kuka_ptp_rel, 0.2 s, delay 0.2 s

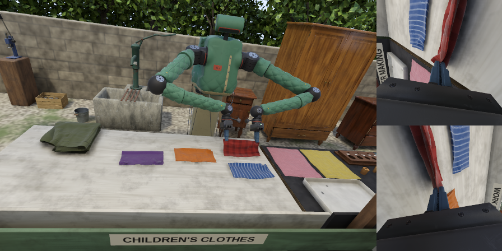R joints 77 32 -109 124 27 -83 14, 643 -16 887, 62 0 -78, 78 0 62, 2. L joints 67 56 -99 130 22 -73 -1, 644 204 888, 62 0 -78, -78 0 -62, 2. Torso joints 764. Base. Camera 1697 -454 1565, -86 14 -48, 9 99 12

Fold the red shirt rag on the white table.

R: PTP_REL {A1 -2.08, A2 -0.68, A3 -1.80, A4 0.95, A5 -5.64, A6 -2.81, A7 2.28}
R: GRIP(0.0)
L: PTP_REL {A1 -2.97, A2 0.20, A3 -1.14, A4 1.08, A5 -7.40, A6 -1.17, A7 2.63}
L: GRIP(0.6)
